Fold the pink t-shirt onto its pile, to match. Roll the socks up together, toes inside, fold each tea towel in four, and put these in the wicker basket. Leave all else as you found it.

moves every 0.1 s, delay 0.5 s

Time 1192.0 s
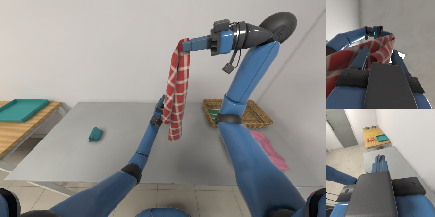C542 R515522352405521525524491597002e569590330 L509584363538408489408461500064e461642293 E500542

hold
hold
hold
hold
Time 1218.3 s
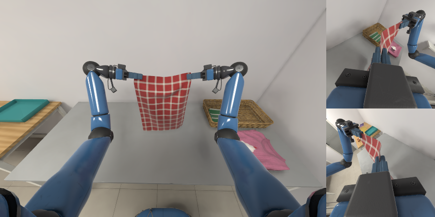C542 R532569394410529533541527587002e572610321 L470569395591529528537472411006e428609323 E500542

hold
hold
hold
hold
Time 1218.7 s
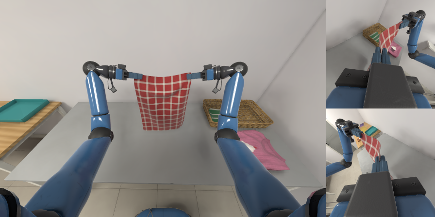C542 R532569394410529533541527587002e572610321 L470569395591529529537472411006e428609323 E500542

hold
hold
hold
hold
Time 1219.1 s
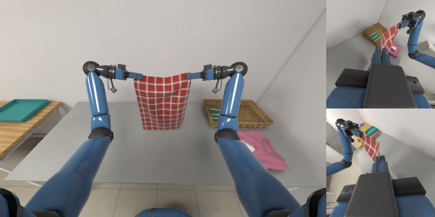C542 R532569394410529533541527587002e572610321 L470569395591529528537472411006e428609323 E500542

hold
hold
hold
hold
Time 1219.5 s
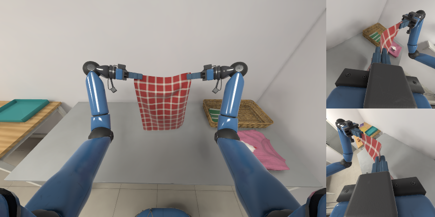C542 R532569394410529533541527587002e572610321 L470569395591529529537472411006e428609323 E500542

hold
hold
hold
hold
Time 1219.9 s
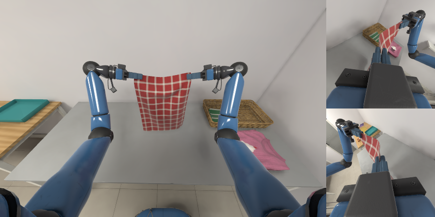C542 R532569394410529533541527587002e572610321 L470569395591529529537472411006e428609323 E500542

hold
hold
hold
hold
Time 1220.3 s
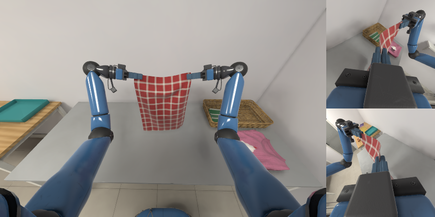C542 R532569394410529533541527587002e572610321 L470569395591529529537472411006e428609323 E500542

hold
hold
hold
hold
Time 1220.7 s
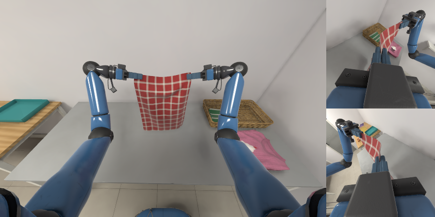C542 R532569394410529533541527587002e572610321 L470569395591529529537472411006e428609323 E500542

hold
hold
hold
hold
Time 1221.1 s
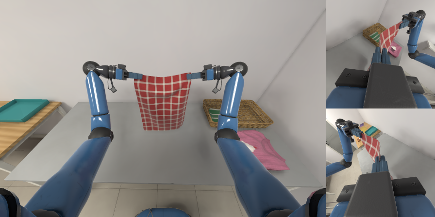C542 R532569394410529533541527587002e572610321 L470569395591529529537472411006e428609323 E500542

hold
hold
hold
hold
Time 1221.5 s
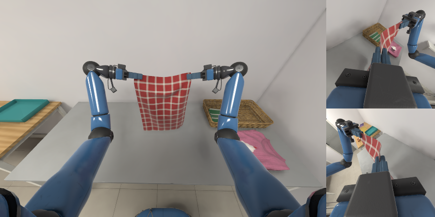C542 R532569394410529533541527587002e572610321 L470569395591529529537472411006e428609323 E500542

hold
hold
hold
hold
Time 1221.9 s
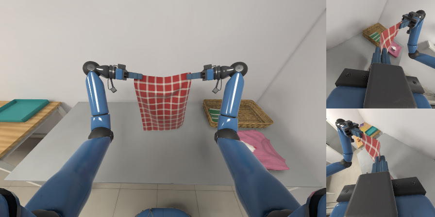C542 R532569394410529533541527587002e572610321 L470569395591529529537472411006e428609323 E500542

hold
R501503499501499499500 L500502499501500501500
R501507497502498497500 L499506497503500503500
R502512495504498496500 L498511495504501505500
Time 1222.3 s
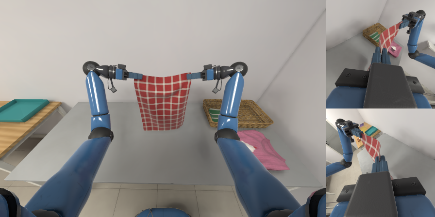C542 R532569394410529533541527587002e572610321 L470569395591529529537472411006e428609323 E500542

R502516493505497495500 L498514494505502506500
R502520491505497494500 L499518491506503506500
R501522488505497494500 L499520488506502506500
R500522486503498496500 L499520486504501504500
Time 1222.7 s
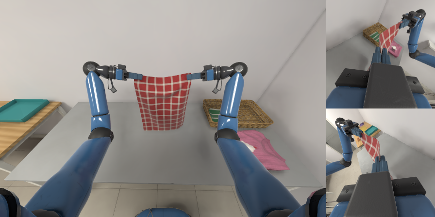C542 R532571393410530532540525588002e572611321 L470571394591530529537475411006e428610323 E500542

R500520484 L499519484502500502500
R500519482501500499500 L500519483502500501500
R500518481 L500518482502500501500
R500517481501500499500 L500518481
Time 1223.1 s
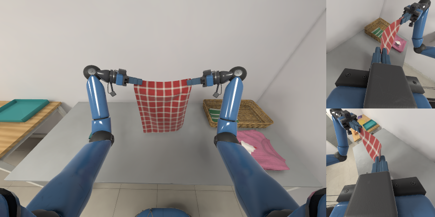C542 R533579389412535531538515591002e571616318 L469578390589536528535485408006e428615320 E500542

R499517481 L500517480501500501500
R499516480 L500517480
R500516480501500500500 L500516480501499501500
R500516480 L500516480
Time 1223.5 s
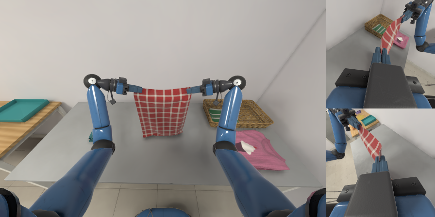C542 R533588382412537531538513592002e571625311 L469587383588536529536488407006e429624313 E500542

R500516479501500499500 L500516480501500501500
R500515480 L499516480
R500516480 L499516480501500501500
R499517480500500500500 L500517480
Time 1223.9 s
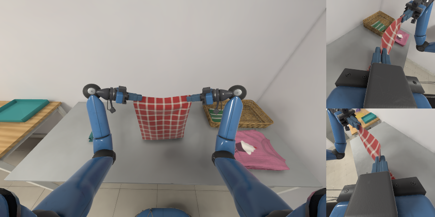C542 R533596374413537532538511592002e570634304 L469595375588537530536489408006e429633306 E500542

R500517480500501500500 L500517481501499501500
R500516481 L500517481500499500500
R500516481499501501500 L500517481500499499500
R500517481 L499517481500499499500
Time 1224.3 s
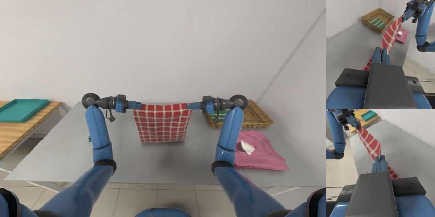C542 R533603365413537533539510592002e568641295 L468602366588537530537490408006e430640297 E500542

R500517480499501501500 L499517480499498499500
R499517480499501501500 L500517480
R499517480499501501500 L500516481499499500500
R500516481498501501500 L500516481499498499500
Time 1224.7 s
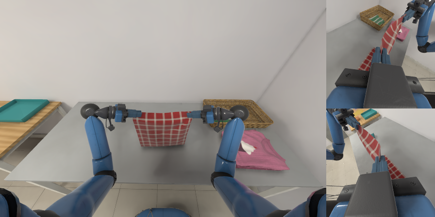C542 R533611355413537534540511591002e566647285 L468610357588537532538489408006e432647287 E500542

R500516481 L500517481499498499500
R500517480499501501500 L500517481
R500517480499501501500 L499517481499498500500
R499516481499501501500 L499516480498498499500
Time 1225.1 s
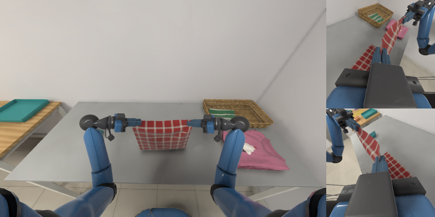C542 R532618348413536535542513590002e564653274 L468617349588536532539487409006e434652276 E500542

R499515481499501501500 L500516481498498499500
R500514483499501501500 L500514483
R500512485499501501500 L500512486499498499500
R500509489 L500509490
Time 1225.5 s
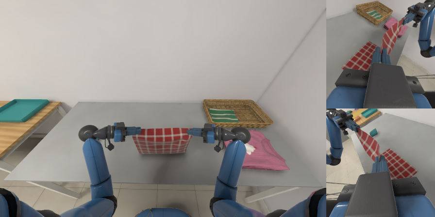C542 R532625339413535536543515589002e560657262 L468625340587535533540485410006e437656264 E500542

R500506494 L500506493
R500503498
hold
hold
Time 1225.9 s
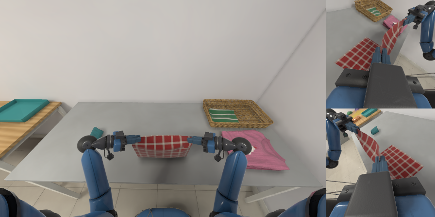C542 R532632331413534537544517588002e556658252 L468631332588534534542483411006e440658254 E500542

hold
hold
hold
hold
